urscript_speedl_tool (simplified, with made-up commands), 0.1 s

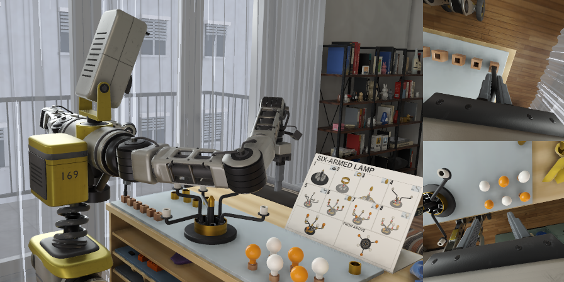R 167 346 1230, 0 100 0, 64 0 -77, 60. L -328 515 1807, -3 100 -2, -63 0 78, 11. Base. Camera 613, 1 18 98, 100 -3 0

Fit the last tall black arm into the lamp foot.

right: speedl(in_tool([0.000, 0.000, 0.000, 0.00, 0.00, 0.00]), a=5)
right: rq_move(115)
left: speedl(in_tool([0.002, -0.006, -0.121, 0.00, 0.00, 0.00]), a=5)
left: rq_move(254)
set_base([0.000, 0.000, 0.00])
